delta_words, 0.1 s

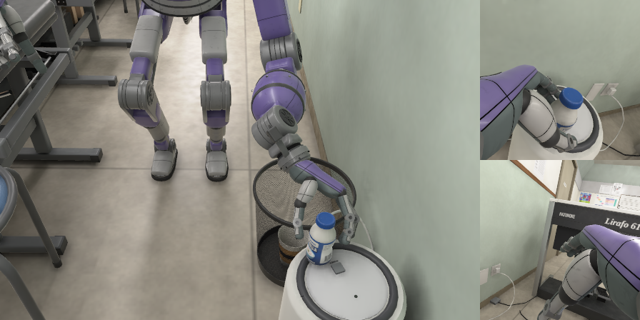R -324 295 581, 53 73 -43, 9 -56 -83, 96, tips 15 -12 123, 21 106 124, 4 106 125, -13 107 122. L 156 573 479, -11 61 -79, -99 0 14, 65, tips 15 -8 125, 21 -89 126, 4 -87 125, -12 -87 122. Camera 1008, 1 64 77, 100 -2 0

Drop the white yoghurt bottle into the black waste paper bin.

Rr500500500 L left 1 down 1 tipaway 0 close 5t500500500i500503500m500502500r500501500
